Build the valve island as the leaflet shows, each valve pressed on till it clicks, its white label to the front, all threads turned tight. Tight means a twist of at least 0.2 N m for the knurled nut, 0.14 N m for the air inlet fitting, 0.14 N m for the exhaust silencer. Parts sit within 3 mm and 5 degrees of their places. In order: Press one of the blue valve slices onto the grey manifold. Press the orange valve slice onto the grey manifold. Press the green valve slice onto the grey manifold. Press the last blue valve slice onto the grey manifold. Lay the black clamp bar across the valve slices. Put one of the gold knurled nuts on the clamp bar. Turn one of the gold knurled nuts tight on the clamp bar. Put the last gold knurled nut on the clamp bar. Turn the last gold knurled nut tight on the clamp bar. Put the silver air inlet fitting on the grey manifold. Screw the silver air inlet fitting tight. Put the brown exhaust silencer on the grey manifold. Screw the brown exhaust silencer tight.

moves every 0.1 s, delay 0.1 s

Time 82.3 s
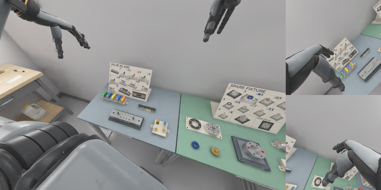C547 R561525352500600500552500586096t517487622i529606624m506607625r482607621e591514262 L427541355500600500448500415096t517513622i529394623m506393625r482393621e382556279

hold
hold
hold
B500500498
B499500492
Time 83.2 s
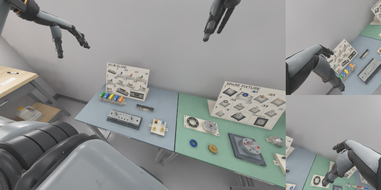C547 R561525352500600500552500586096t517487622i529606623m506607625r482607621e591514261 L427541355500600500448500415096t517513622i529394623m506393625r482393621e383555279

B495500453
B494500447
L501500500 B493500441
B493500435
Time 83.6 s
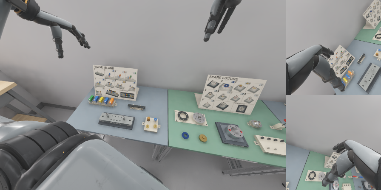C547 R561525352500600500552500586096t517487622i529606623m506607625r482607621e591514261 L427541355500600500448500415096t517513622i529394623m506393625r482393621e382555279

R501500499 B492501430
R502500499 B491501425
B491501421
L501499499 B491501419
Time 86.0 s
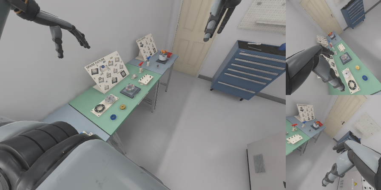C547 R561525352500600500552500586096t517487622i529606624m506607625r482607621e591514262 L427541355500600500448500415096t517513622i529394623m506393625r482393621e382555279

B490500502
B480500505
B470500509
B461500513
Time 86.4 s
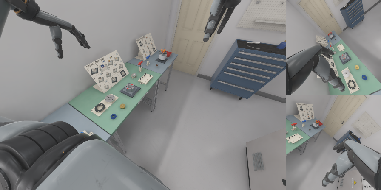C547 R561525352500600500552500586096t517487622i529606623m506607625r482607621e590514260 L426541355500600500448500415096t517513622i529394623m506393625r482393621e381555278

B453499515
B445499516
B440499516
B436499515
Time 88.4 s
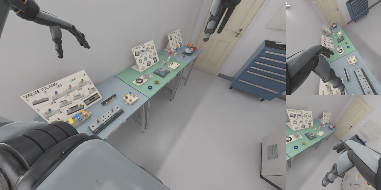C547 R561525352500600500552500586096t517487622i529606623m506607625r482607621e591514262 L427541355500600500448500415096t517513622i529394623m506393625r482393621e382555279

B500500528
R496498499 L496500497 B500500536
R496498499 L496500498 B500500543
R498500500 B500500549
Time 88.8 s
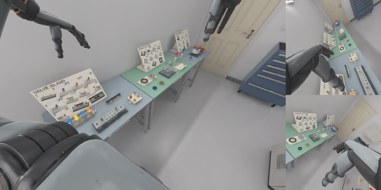C547 R561525352500600500552500586096t517487622i529606623m506607625r482607621e590514262 L426541355500600500448500414096t517513622i529394623m506393625r482393621e382555279

R500501501 L500500501 B500500554
B501500559
B501500564
B500499569
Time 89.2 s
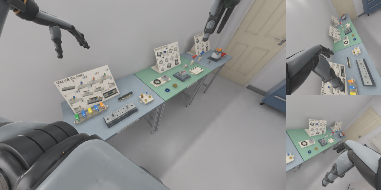C547 R560525352500600500552500586096t517487622i529606623m506607625r482607621e590514261 L426541355500600500448500415096t517513622i529394623m506393625r482393621e382556279

L498500499 B500500574
R498499499 B500500579
B501500582
B500500584
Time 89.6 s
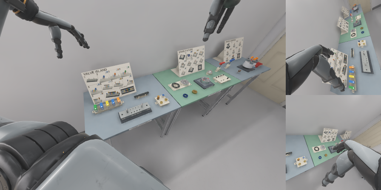C547 R560525352500600500552500586096t517487622i529606623m506607625r482607621e590514262 L426541355500600500448500415096t517513622i529394623m506393625r482393621e382556279

B500500585
B500500586
B501500586
B501499585
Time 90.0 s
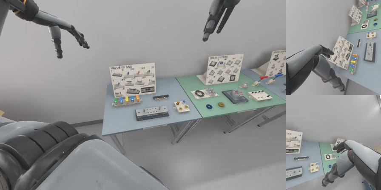C547 R560525352500600500552500586096t517487622i529606623m506607625r482607621e590514262 L426541355500600500448500415096t517513622i529394623m506393625r482393621e382556279

R500500500 B501499584
B500499583
B500499580
L500499498 B500500577
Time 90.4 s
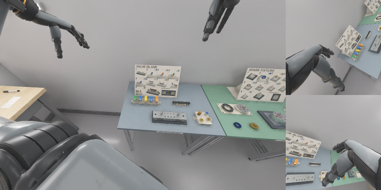C547 R560525352500600500552500586096t517487622i529606623m506607625r482607621e590514261 L426541355500600500448500415096t517513622i529394623m506393625r482393621e382556279

B501499572
B501499568
B501499562
R502500499 L502500500 B500499557
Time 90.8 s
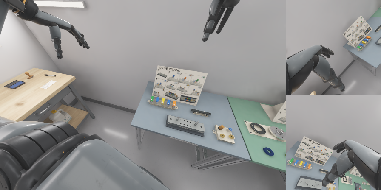C547 R560525352500600500552500586096t517487622i529606623m506607625r482607621e590514262 L426541355500600500448500415096t517513622i529394623m506393625r482393621e382556279

B500499551
B500499545
B501499537
B501499530
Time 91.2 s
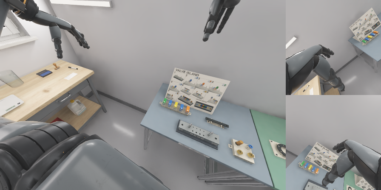C547 R560525352500600500552500586096t517487622i529606623m506607625r482607621e591514262 L426541355500600500448500415096t517513622i529394623m506393625r482393621e382556279

R502501500 L502500501 B500499523
R503501500 B500499516
R502500499 L502499500 B500499507
hold
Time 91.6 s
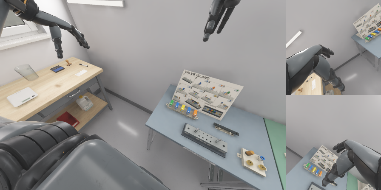C547 R561525352500600500552500586096t517487622i529606623m506607625r482607621e591514261 L426541355500600500448500415096t517513622i529394623m506393625r482393621e382556279

hold
hold
hold
hold
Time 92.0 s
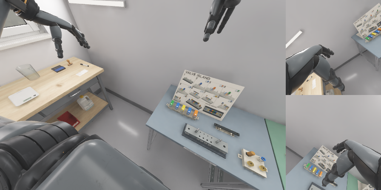C547 R561525352500600500552500586096t517487622i529606623m506607625r482607621e591514262 L426541355500600500448500415096t517513622i529394623m506393625r482393621e382555279

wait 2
B500500500
hold
Rr501490501
Rr504458495
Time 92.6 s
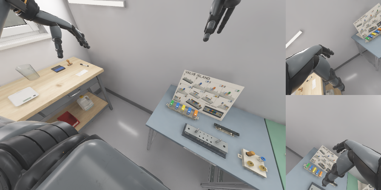C547 R561525352500600500552500586096t517487622i529606623m506607625r482606621e591514261 L426541355500600500448500415096t517513622i529394623m506393625r482393621e382555279

Rr505437468
Rr503450449
Rr501479455
Rr500497478
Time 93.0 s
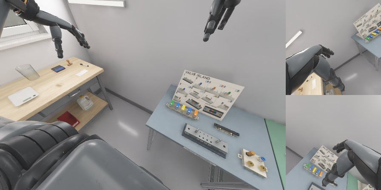C547 R561525352500600500552500586096t517487622i529606623m506607625r487540581e591514261 L426541355500600500448500415096t517513622i529394623m506393625r482393621e382555279

Rr500500492
hold
hold
R498502500500500502500
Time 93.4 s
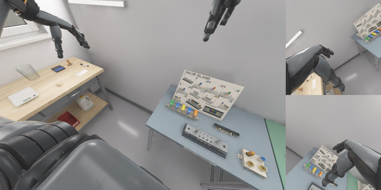C547 R561525352500600500552500586096t517487622i529606623m506607625r487540567e591514261 L426541355500600500448500415096t517513622i529394623m506393625r482393621e382555279

R495504501501501505500
R492506503502501507500
R489508504503502510500e504506500
R486511504503503514500e506507499
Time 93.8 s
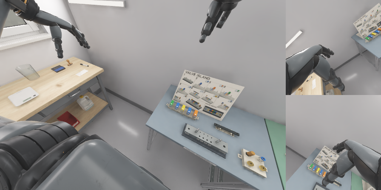C547 R558527353492600502552502585096t517487622i529606623m506607625r487540566e591516262 L426541355500600500448500415096t517513622i529394623m506393625r482393621e382555279

R483512504502503518500e507510500
R480512504502504521500e508513501
R477512504502506525500e509516501
R474510503501508529500e510518499
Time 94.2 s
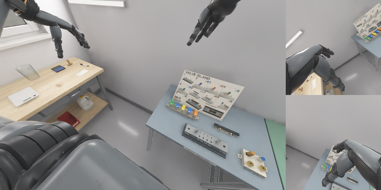C547 R549532355466594507555514582096t517487622i529606623m506607625r487540566e594520262 L427541355500600500448500415096t517513622i529394623m506393625r482393621e382556279

R473509501499509532500e510520500
R473506500497511535500e512521497
R473503499494512538500e512522496
R475499498491514542500e512524496
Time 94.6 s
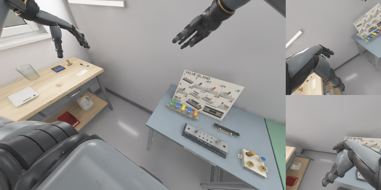C547 R535534356427567514553543573096t517487622i529606623m506607625r487540566e599528261 L426541355500600500448500415096t517513622i529394623m506393625r482393621e382555279

R479495498487516545500e512527495
R485492498483517548500e512530494
R491490499479517550500e511530493
R498488500475518552500e511529490
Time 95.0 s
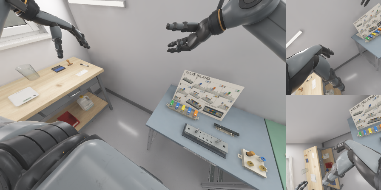C547 R526530356404512527524583550096t517487622i529606623m506607625r487540566e603539259 L426541355500600500448500415096t517513622i529394623m506393625r482393621e382556279

R506489501470518553500e511530489
R515491503466517555500e510533487
R522496505463516557500e510533484
R529502507460514558500e508533484
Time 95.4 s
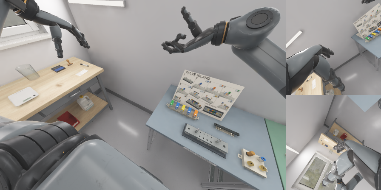C547 R531523358429461558458590509096t517487622i529606623m506607625r487540566e608551254 L427541355500600500448500415096t517513622i529394623m506393625r482393621e382555279

R535510508456513559500e507533482
R539518508454511560500e506532480
R540527508454510561500
R540535507454509561500
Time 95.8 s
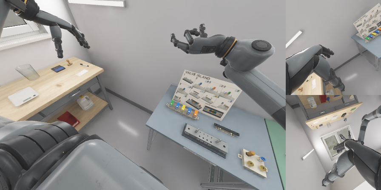C547 R548529363478471593403519483096t517487622i529606623m506607625r487540566e611564247 L426541355500600500448500415096t517513622i529394623m506393625r482393621e382555279

R539543505453508562500
R537549503454508562500
R533555500455509562500
R530559498456510560500
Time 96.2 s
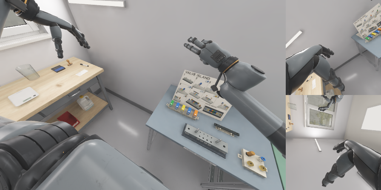C547 R564550365491528596429431514096t517487622i529606623m506607625r487540566e612576237 L426541355500600500448500415096t517513622i529394623m506393625r482393621e382555279

R526562495458512559500
R521565491459514557500e498519479
R516567486460515555500
R513567481460517552500e499512479
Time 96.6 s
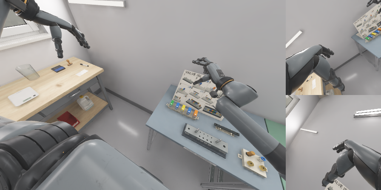C547 R574578361463562569507428569096t517487622i529606623m506607625r487540566e612584228 L426541355500600500448500415096t517513622i529394623m506393625r482393621e382555279

R509570475460519546500e499510479
R507568469462519535500
R506559466466516519500
R508544466472510501500
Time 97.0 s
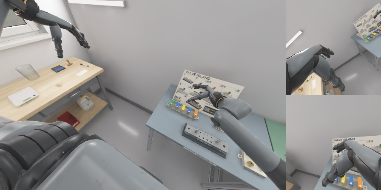C547 R577608349439564547556494582096t517487622i529606623m506607625r487540566e611589218 L426541355500600500448500415096t517513622i529394623m506393625r482393621e382555279

R513531467478504487500e506492491
R518520470483499478500e505492493
R520512473486495474500e506490495
R521506475488494474500e506489497
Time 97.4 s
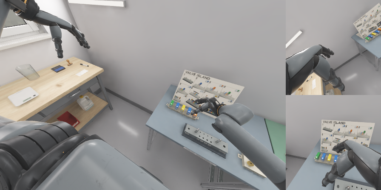C547 R583621334455585527562507578096t517487622i529606623m506607625r487540566e613587214 L426541355500600500448500415096t517513622i529394623m506393625r482393621e382556279

R521502477489494476500e505490498
R520499480489494479500e505491498
R518497483491495482500e504492499
R515496485492496485500e504493499
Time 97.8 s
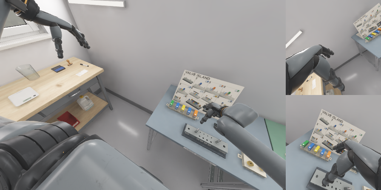C547 R592623324484598509557501582096t517487622i529606623m506607625r487540566e615584212 L426541355500600500448500415096t517513622i529394623m506393625r482393621e382555279

R512496488494497489500e503494499
R508498491495498492500e502497499
R505498494497499494500e501498500
R503499497e500499500
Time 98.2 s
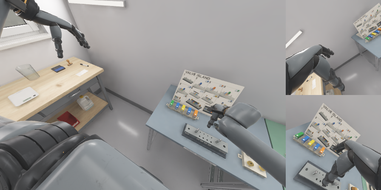C547 R597622318499600501554500584096t517487622i529606623m506607625r487540566e616581211 L426541355500600500448500415096t517513622i529394623m506393625r482393621e382555279

hold
hold
hold
R499502505t500505502i499495501m500494500
R499505511t500511502i499489501m500489500
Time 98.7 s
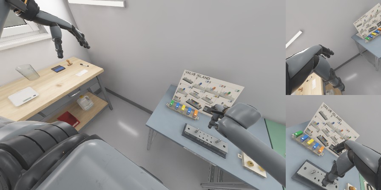C547 R598622318500600500554500584096t517487622i529606623m506607625r487540566e616581211 L426541355500600500448500415096t517513622i529394623m506393625r482393621e382556279

R499511519t500511502i499489501m500488500
R499517528499500500500t500511500i499489500m500488500
R498525539t500508500i500495500m500495500
R498531548t500502500i500496500m500495500
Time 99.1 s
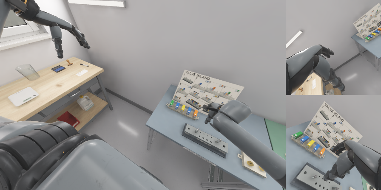C547 R598626326500600500554500584077t517500624i528593625m506593625r487540566e614584219 L426541355500600500448500415096t517513622i529394623m506393625r482393621e382556279

R497538552t500501500i500499500m500499500
R497541551t500508500i500496500m500495500r500500499
R497540544t500500499i500499500m500499500r500500501
R498536536t500504500i500497500m500497500r500500501
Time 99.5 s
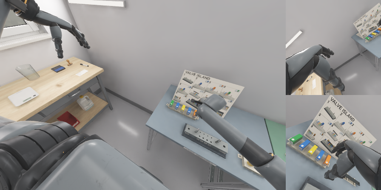C547 R597642347500600498554502584068t517505624i527588625m506589625r487540566e604590237 L426541355500600500448500414096t517513622i529394623m506393625r482393621e382556279

R499530525t500498500i500501500m500501500e480503524
R499523516
R500516508501500500500
R500510503
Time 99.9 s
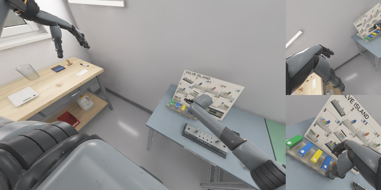C547 R596655358500600499554501584066t517506624i527588625m506588625r487540567e595591249 L426541355500600500448500414096t517513622i529394623m506393625r482393621e382555279

R501505500
hold
hold
R500501500
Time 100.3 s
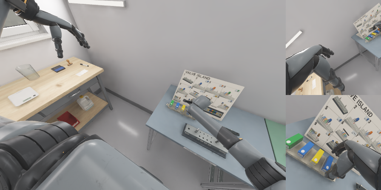C547 R596657359500600499554501584067t517505624i527588625m506588625r487540567e594592250 L426541355500600500448500415096t517513622i529394623m506393625r482393621e382555279

R500503500
R500506500
R501508500
R501509500
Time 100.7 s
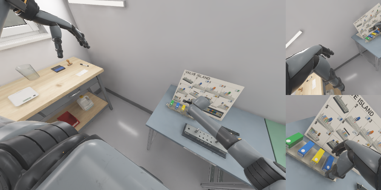C547 R596659360500600499554501584067t517505624i527588625m506588625r487540567e593592250 L426541355500600500448500415096t517513622i529394623m506393625r482393621e382555279

R500509500t500502500i500498500m500497500
R500509500t500504500i500496500m500495500
R500508500501500500500i500496500m500495500
R500506500t500504500i500495500m500495500
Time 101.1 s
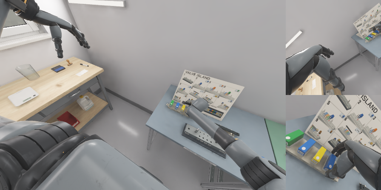C547 R596663360500600499554501584061t517508624i527585625m506585625r487540567e591594251 L426541355500600500448500415096t517513622i529394623m506393625r482393621e382555279

R500504500t500504500i500495500m500495500
Ri500495500m500495500
Rt500504500i500495500m500500499
Rt500507499i500497499m500497499r500500499
Rt501522497i499490499m500489498r500500497
Rt502535492i499483497m500482496
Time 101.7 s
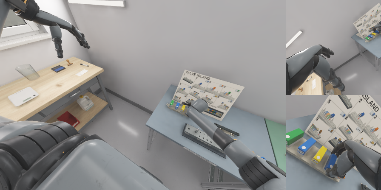C547 R597665360500600500554500584053t517512624i527581625m506581624r487540567e590594251 L426541355500600500448500415096t517513622i529394623m506393625r482393621e382555279

Rt503538490i498481497m500481495r500500497
Rt504539489i498479496m500479494r500500497
R500499500i498479496r500500497
R500497500r500500497
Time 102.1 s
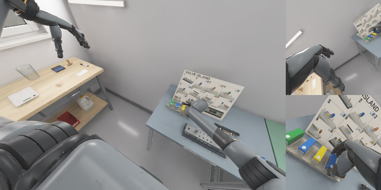C547 R596665360500600500554500584050t516514624i527580624m506580624r487540563e590594251 L426541355500600500448500415096t517513622i529394623m506393625r482393621e382555279

R500493500r500500497
R500489500
R500481499r500501498
R501472499
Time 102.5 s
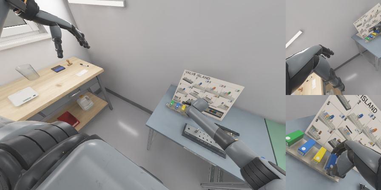C547 R596662360500600500554500584050t516514624i527580624m506580624r487540559e591594250 L426541355500600500448500415096t517513622i529394623m506393625r482393621e382555279

R501466496
R501463491t505539489r500501498e519488491
R501466482
R503471472
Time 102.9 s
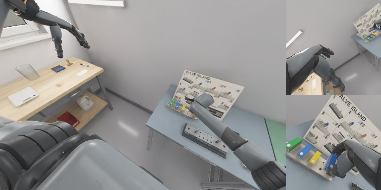C547 R597649358500600500554500584050t516514624i527580624m506580624r487541558e598590247 L426541355500600500448500415096t517513622i529394623m506393625r482393621e382555279

R504481460
R504489450
R505496443
R505499441e519495447
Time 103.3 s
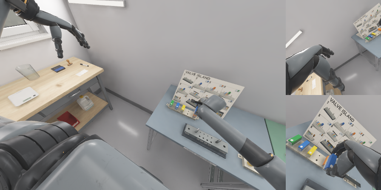C547 R598640342500600501554499584050t516514624i527580624m506580624r487542556e607590232 L426541355500600500448500415096t517513622i529394623m506393625r482393621e382555279

R504501445
R504501453
R503505464
R501510475
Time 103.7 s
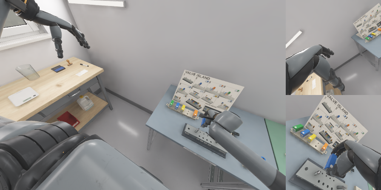C547 R599639319500600501554499584050t516514624i527580624m506580624r487542556e613587211 L426541355500600500448500415096t517513622i529394623m506393625r482393621e382555280

R501516486
R501520493
R501522497
R499520500
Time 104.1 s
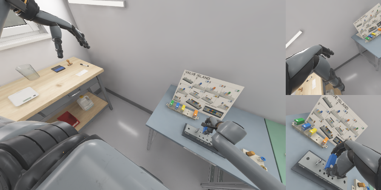C547 R600646312500600500554500584050t516514624i527580624m506580624r487542556e613588204 L426541355500600500448500415096t517513622i529394623m506393625r482393621e382555279

R499516500
R500510500
R500505500
hold
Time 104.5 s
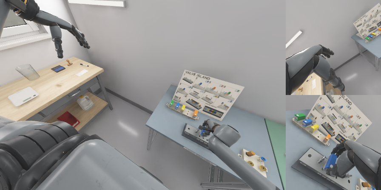C547 R600652312500600500554500584050t516514624i527580624m506580624r487542556e611591204 L426541355500600500448500415096t517513622i529394623m506393625r482393621e382555279

hold
Rt506539488r500501500
hold
hold
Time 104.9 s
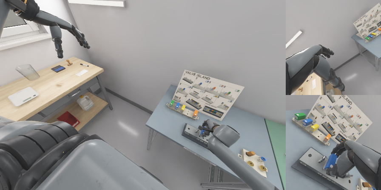C547 R600653312500600500554500584050t517514624i527580624m506580624r486542556e611591204 L426541355500600500448500415096t517513622i529394623m506393625r482393621e382555279

R500501499
R501503499
R501505500
R500506500500501501500e500500502
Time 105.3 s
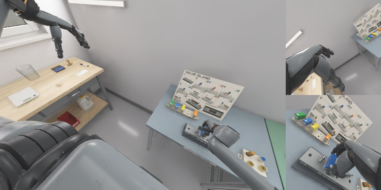C547 R600654312500600500554500584050t518514624i527580624m506580624r486543556e611591204 L426541355500600500448500415096t517513622i529394623m506393625r482393621e382555279

R499507500
R500507500
R500507500
R501505500
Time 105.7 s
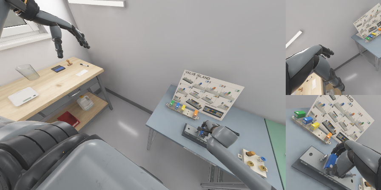C547 R600657312499600500554501584050t518514624i527580624m506580624r486543556e610592204 L426541355500600500448500415096t517513622i529394623m506393625r482393621e382555279

R500503500
R500502500
R500502500
hold
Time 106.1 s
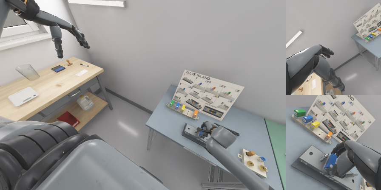C547 R600658312499600500554501584050t518514624i527580624m506580624r486543556e610593204 L426541355500600500448500415096t517513622i529394623m506393625r482393621e382555279

Rt503539489
hold
hold
R500503499
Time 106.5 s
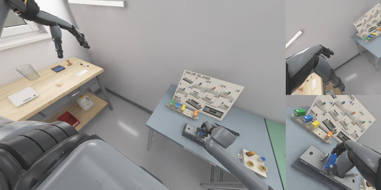C547 R600659312499600500554501584050t517514624i527580624m506580624r486543556e610593204 L426541355500600500448500415096t517513622i529394623m506393625r482393621e382555279

R500506499
R500508499
R500511499
R500514499
